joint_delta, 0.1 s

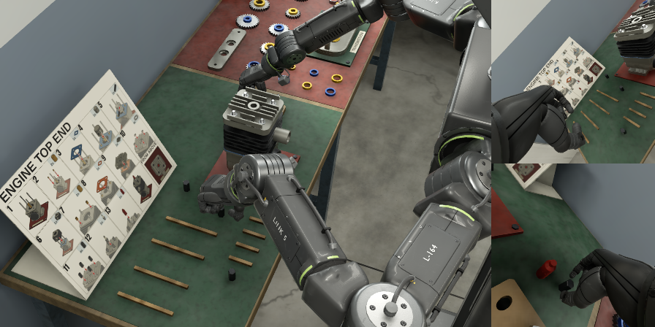R joints 78 43 -114 70 73 -22 28, 628 -277 826, 0 0 -100, 96 26 0, 16, tips 13 19 105, 13 59 106, 6 36 62, -8 34 55, -18 33 50. L joints 121 83 -117 128 75 -59 35, 453 289 1072, 0 0 -100, -97 26 0, 11, tips 14 -23 91, 14 -56 92, 5 -36 62, -8 -34 55, -18 -33 50. Torso joints 762. Base. Camera 150 930 1954, 26 -63 -73, -92 -38 1

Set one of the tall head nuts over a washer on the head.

R500500500500500500500495t500505500i500495500m500500500r500500500l501500499 L500500500500500500500499t500500500i500500500m500500499r500500500l500500500 B500500500
